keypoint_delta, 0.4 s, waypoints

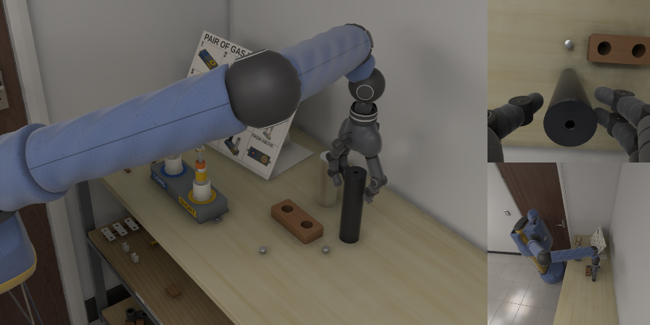R 256 954 1283, 0 100 0, -59 0 81, 64, tips 0 -45 177, 15 42 178, -15 42 178. Base. Camera 1114, 0 57 82, 100 0 0

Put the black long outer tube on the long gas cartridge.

R500501500494499508504499494t500505500i500496500m500495500 B500500500
